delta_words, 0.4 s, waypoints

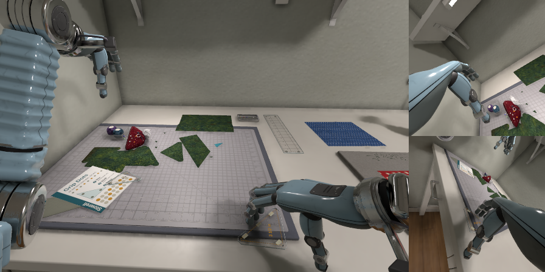R 141 341 254, 5 100 -5, -66 7 75, 108, tips 16 23 126, 25 155 127, 6 156 127, -11 156 122, -28 156 103. L -247 129 562, -2 97 25, 8 25 -96, 108, tips 16 -23 126, 25 -155 127, 7 -155 127, -11 -156 122, -28 -156 103. Head 3 28. Camera 373, 0 47 88, 100 0 0

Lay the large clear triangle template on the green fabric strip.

R left 9 up 24 away 4 tipaway 4 ccw 10t500500500i500500500m500499499 L right 0
